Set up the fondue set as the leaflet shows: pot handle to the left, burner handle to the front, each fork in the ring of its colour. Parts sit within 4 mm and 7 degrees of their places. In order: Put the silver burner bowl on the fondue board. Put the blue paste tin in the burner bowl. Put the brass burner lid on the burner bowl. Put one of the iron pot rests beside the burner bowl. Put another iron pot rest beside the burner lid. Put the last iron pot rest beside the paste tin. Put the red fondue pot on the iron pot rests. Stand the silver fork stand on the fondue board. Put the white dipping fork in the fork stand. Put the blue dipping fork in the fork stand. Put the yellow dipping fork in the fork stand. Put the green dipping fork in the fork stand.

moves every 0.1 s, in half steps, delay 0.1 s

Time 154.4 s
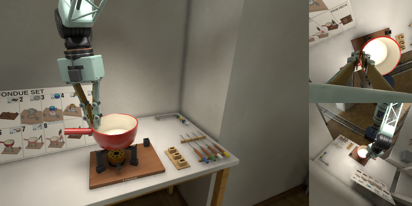C520 R445570392510599499599490489008e502457299

hold
hold
hold
hold
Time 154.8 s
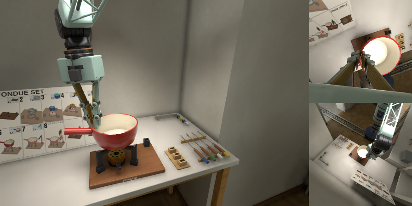C520 R445570392511599499599489489008e502457299

hold
R503494497
hold
hold
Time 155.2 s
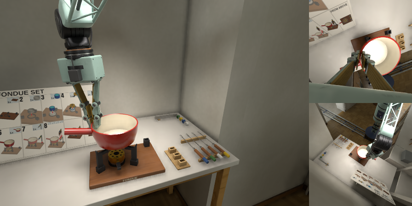C520 R445570391511599499599489489008e502456298

R500496500
hold
R500498500
R499502498
